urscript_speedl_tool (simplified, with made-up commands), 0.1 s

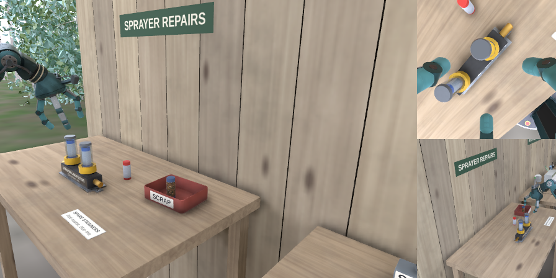R -464 215 954, 27 95 15, -50 27 -82, 94, tips 0 -56 153, 48 28 153, -48 28 152. Base. Camera 452, 1 27 96, 100 -2 0

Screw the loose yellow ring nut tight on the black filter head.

halt
